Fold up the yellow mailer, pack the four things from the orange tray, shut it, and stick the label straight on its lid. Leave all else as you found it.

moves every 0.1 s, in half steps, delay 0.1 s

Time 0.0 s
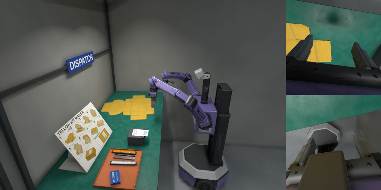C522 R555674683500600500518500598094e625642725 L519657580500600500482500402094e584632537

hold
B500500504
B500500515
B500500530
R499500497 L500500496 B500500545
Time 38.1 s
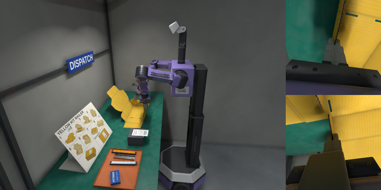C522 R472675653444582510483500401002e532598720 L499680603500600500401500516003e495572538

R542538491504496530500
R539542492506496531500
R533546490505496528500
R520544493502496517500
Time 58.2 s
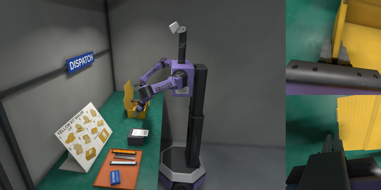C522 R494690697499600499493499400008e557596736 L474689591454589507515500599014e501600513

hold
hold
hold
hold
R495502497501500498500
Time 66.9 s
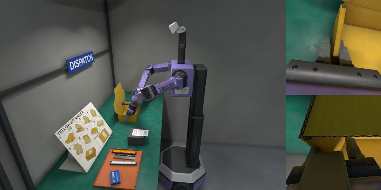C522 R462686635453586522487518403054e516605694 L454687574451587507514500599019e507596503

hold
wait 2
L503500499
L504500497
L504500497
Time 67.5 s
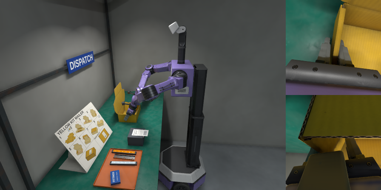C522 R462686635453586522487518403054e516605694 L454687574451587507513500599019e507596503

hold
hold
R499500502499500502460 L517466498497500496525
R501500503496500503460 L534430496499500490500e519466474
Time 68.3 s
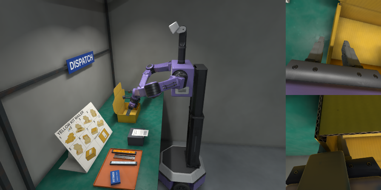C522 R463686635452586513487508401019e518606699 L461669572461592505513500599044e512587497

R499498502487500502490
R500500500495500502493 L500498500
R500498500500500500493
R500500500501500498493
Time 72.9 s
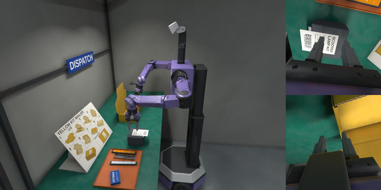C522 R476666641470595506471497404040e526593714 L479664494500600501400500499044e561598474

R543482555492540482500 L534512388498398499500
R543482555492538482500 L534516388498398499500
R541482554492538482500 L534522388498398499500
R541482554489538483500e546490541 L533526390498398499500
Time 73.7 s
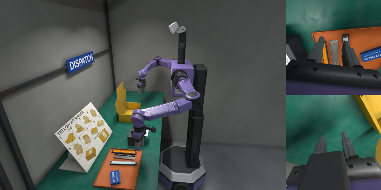C522 R492659661493600502429496429040e543589729 L491671453500600501474501403044e570600474

R514494517 L509508466
R504500505499504497500
R499500502
hold
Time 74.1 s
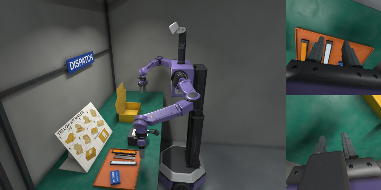C522 R494658664496600501424498436040e545588730 L493672446500600500495500400044e570600474

hold
hold
L503500499
R500500500 L504498500
hold
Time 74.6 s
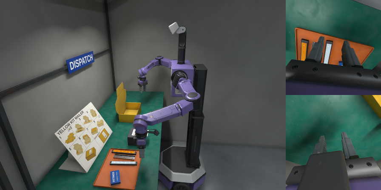C522 R494658664497600500424498436040e545588730 L493672446500600500495500400044e570600474

hold
hold
hold
B506500500
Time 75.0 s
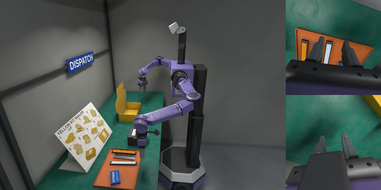C522 R494658664497600500424498436040e545588730 L493672446500600500495500400044e571600474

B519500500
L497500501 B536500502
B549501508
B554501510
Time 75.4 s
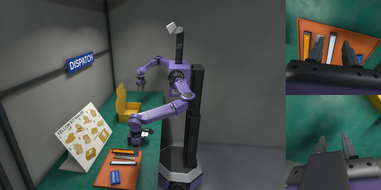C522 R483658667496600500423497437040e534588733 L479672450500600500493500400044e556600477

B552501508
B543501506
B529502506
hold
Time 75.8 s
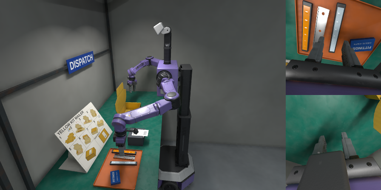C522 R465659669497600500423498436040e519588735 L462672452501600500494500400044e542600479

hold
hold
hold
hold
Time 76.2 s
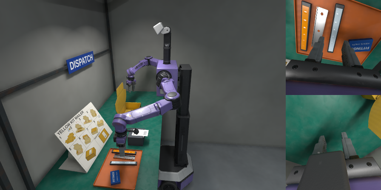C522 R464658668496600501424498435040e514588735 L464672451500600500495500400044e541600479

hold
hold
hold
hold
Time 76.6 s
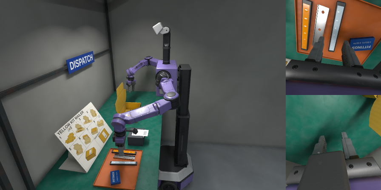C522 R464658669497600500423498436040e515588735 L463672451500600500495500400044e540600479

hold
hold
L499530497500500500497 B500500500
L501558494500500500497
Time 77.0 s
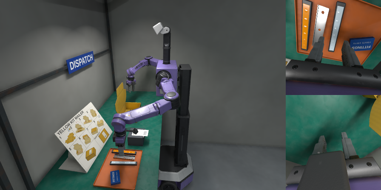C522 R464658669497600500423498436040e515588735 L463672451500600500495500400044e540600479

L501580489
L499580490
L499574493
L499560497
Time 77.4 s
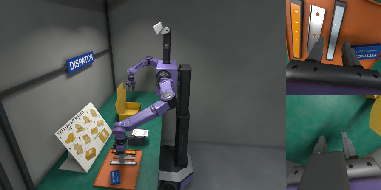C522 R464658669497600500423498436040e515588735 L463686450501600500495500400044e536600479

L500538500
hold
hold
hold
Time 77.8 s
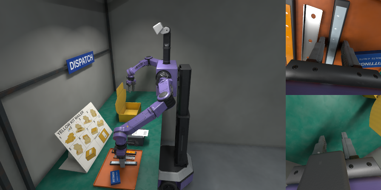C522 R464658669497600500423498436040e515588735 L463693449500600500495500400041e531600479

hold
hold
L500500500500500500460
hold
hold
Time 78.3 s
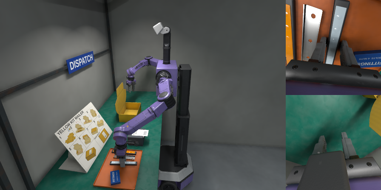C522 R464658669497600500423498436040e515588735 L463693449500600500495500400025e531600479

hold
R502498496500508500500 L500482500
R506494494500524500500 L502452501
R508490489498536499500 L501420510502510501500
R511488488498544499500 L500398525499524502500
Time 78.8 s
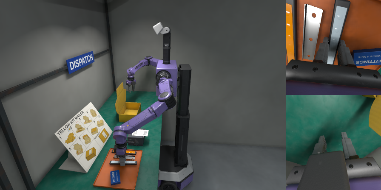C522 R464658668497600501418498443040e514587735 L463688449500600500495500400025e536600479

R512488486499544497500 L498394549498538504500
R511488488499544497500 L494408579495544504500
R509488487499544497500e492490493 L492436603495544504500
R511490488498544499500e496494495 L491468621496544503500
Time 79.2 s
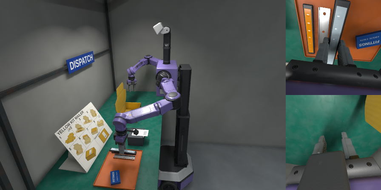C522 R466655666498600501405498467040e513584734 L462670459497600498472497404025e545601480

R510490485498544499500 L493488630498546504500e520508504
R510488485498544499500 L492498635498546504500e510510503
R510488485499544497500 L494500636497546505500e502504501
R511488488499544497500 L492500635497546505500e488496498
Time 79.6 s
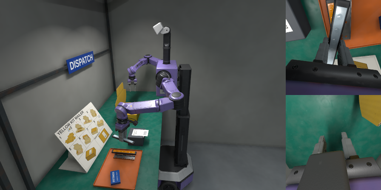C522 R468654663499600500400499492040e512583733 L461667479494600497450494414025e548602480

R508490490499536497500 L494500636497546505500e477494496
R506494494 L491498637498546504500
R501498498500508500500 L492498635498546504500
L492498635497546505500
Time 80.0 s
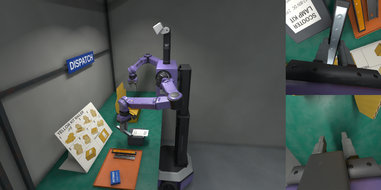C522 R469652661500600500401500515040e511581732 L460667506489599496425490434025e542600479

L492498635497544505500
L494498636497544505500
L494498636497544505500
R500500500 L495500634497546505500
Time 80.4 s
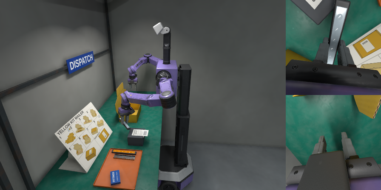C522 R469652661500600500401500515040e511581732 L458667531486599497410486458025e526597479

L495500634498544504500
L496500632498540504500
L500500634498536504500
L500500634498534504500
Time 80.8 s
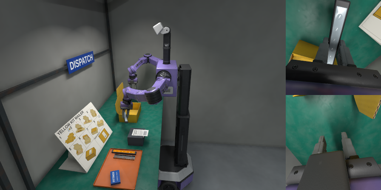C522 R469652661500600500401500515040e511581732 L458667555483598499403483483025e503590486

L501502635498532504500
L501502635500532504500e381478601
L501504635500530504500e392486610
L504506634501526503500e405494615
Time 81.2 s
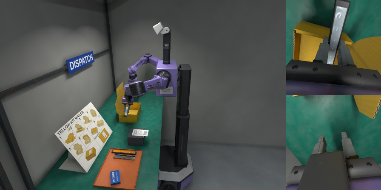C522 R469652661500600500401500515040e511581732 L458668579481598501402481504025e480585503

L502520626501520503500e419504615
L499546611e435528610
L492578582e454550589
Re500502500 L481604547e472564564
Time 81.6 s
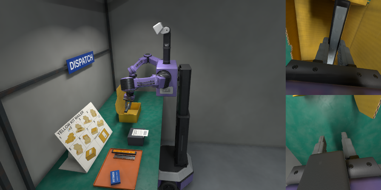C522 R469652661500600500401500515040e511581732 L458673601480598503403479515025e467589524

L479604518e487562536
L482582504
L488548500
hold
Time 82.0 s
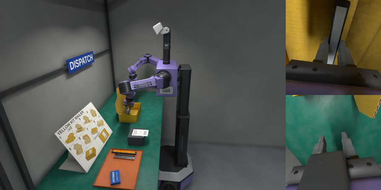C522 R469652661500600500401500515040e511581732 L456689605480598503403480515025e465597529

hold
L498500499
hold
hold
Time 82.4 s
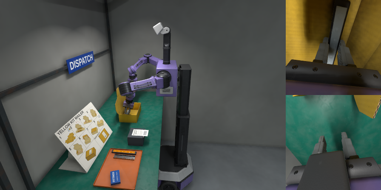C522 R469652661500600500401500515040e511581732 L455692605479598504403479514025e465598529

hold
L500498500500500500510
L503490499500500500506
L507466495
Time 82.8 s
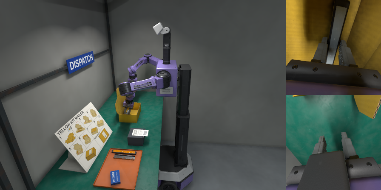C522 R469652661500600500401500515040e511581732 L455691605479598504403479514033e465598529

L511436483e508462473
Re500496500 L512414457e523450442
L510408428498496499500e539448412
L505420400500482496500e558454395
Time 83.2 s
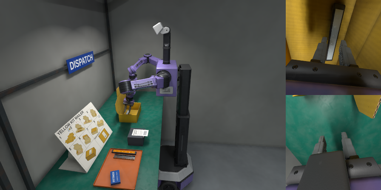C522 R469652661500600500401500515040e511580732 L456680601479598504403479514031e469590520

L499434385503466495500e573466392
L498458378503456495500e584486393
L499478376503454495500
L502492376502454492500
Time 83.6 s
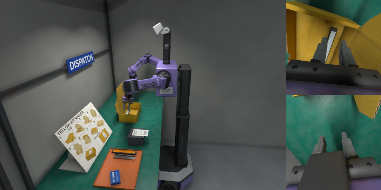C522 R469652661500600500401500515040e512581732 L456669581481598502402481494031e483586500

L505498375502454492500
L505498375502454492500
L505498375503454495500
L507500374503452495500
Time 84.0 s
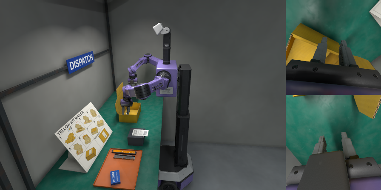C522 R469652661500600500401500515040e512581732 L457668561484599500406485470031e498588488

L514502373501452494500
L517504373501452494500e618536471
L519506374502454492500
L518506371504454493500
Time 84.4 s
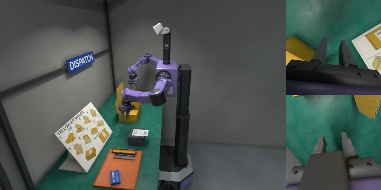C522 R469652661500600500401500515040e512581732 L458668539488599498418489444031e521596480

L518504371503454495500
L518504371501452494500
L517504373501454494500
L519506374502454492500
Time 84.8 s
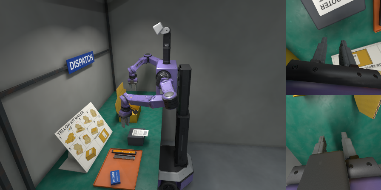C522 R470652661500600500401500515040e511580732 L462668513493600498440494420031e542601479

L518508375504454493500
L513526377503454495500
L504546384503456495500e504508502
L500566388503458495500e485508499
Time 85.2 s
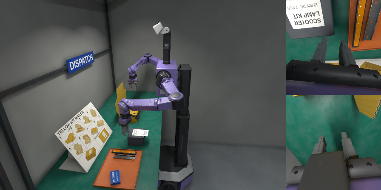C522 R470652661500600500401500515040e511580732 L464671490497600499465498406031e547602480

L495570397500462496500e472504496
L495550429499474497500
L498524467
hold
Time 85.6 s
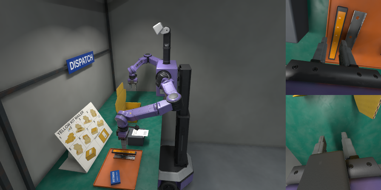C522 R469652661500600500401500515040e511580732 L463682474501600500486500401031e543603480

hold
hold
L496522500500502500500
L493542501500506500500
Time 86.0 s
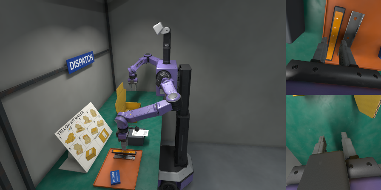C522 R470652661500600500401500515040e511580732 L464682474500600500486500401031e543603480

L495548502
L497536501
L500526500
L502522501
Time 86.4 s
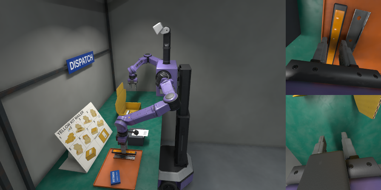C522 R469652661500600500401500515040e511580732 L463690474500600500483500401031e539602479

L502514501
hold
hold
L500500500
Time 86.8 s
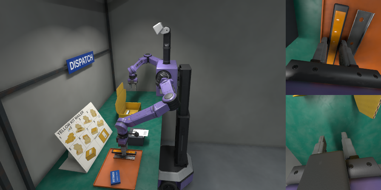C522 R469652661500600500401500515040e511580732 L463692474500600500483500401031e539602479

hold
L500500500500500500469
hold
hold
hold
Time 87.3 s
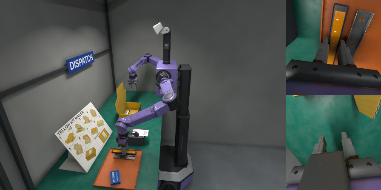C522 R469652661500600500401500515040e511580732 L463692474500600500483500401025e539602479

L500494500
L500468500
L500436504500504500500
L501406519500518500500
L503394536500532500500
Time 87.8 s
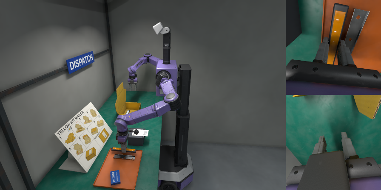C522 R469652661500600500401500515040e511580732 L463683475500600500480500402025e543602480

L500402566500542500500
L498422592501546498500e506500501
L494454615501546498500
L491478625501546498500
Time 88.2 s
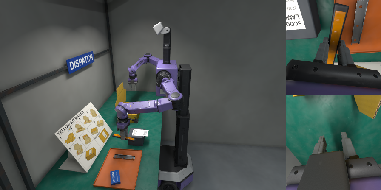C522 R470652661500600500401500515040e511580732 L462668489500600500455499411025e545602480

L492496632501546498500
L491500634501546498500
L492498635502546501500
L493498633502546501500
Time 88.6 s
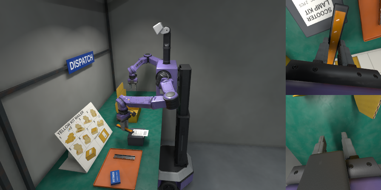C522 R469652661500600500401500515040e511580732 L461668513500600499431500427025e536599479

L493498633502546501500
L492498632501546498500
L492498632500546500500
L492498632502546501500
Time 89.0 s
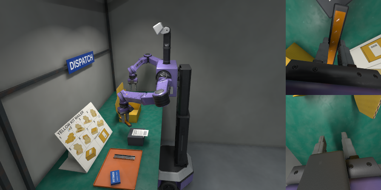C522 R469652661500600500401500515040e511580732 L460667537500600499413500450025e518594480

L498500633502546501500
L502500633503546499500
L509502635503546499500
L510502636502546501500
